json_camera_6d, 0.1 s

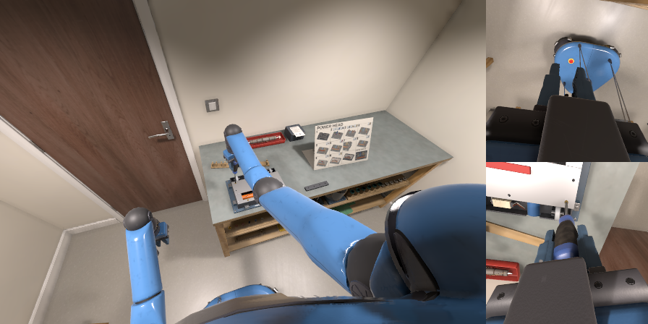R -44 20 922, -1 65 76, -81 44 -39, 30. L -331 327 724, 0 65 76, 96 -21 18, 22. Base. Head -16 49. Camera 1767, 0 -66 -76
{"right": {"position": [-0.044, 0.020, 0.922], "rotation": [0.584, 0.618, -0.527, -0.812, 0.439, -0.385], "gripper": 0.030}, "left": {"position": [-0.331, 0.327, 0.724], "rotation": [-0.273, -0.729, 0.628, 0.962, -0.206, 0.180], "gripper": 0.022}, "base": [0.000, 0.000, 0.000], "head": [-0.279, 0.856]}

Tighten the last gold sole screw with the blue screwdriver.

{"right": {"position": [-0.044, 0.020, 0.921], "rotation": [0.600, 0.608, -0.519, -0.800, 0.451, -0.396], "gripper": 0.000}, "left": {"position": [-0.331, 0.327, 0.725], "rotation": [-0.273, -0.729, 0.628, 0.962, -0.206, 0.180], "gripper": 0.022}, "base": [0.000, 0.000, 0.000], "head": [-0.278, 0.856]}
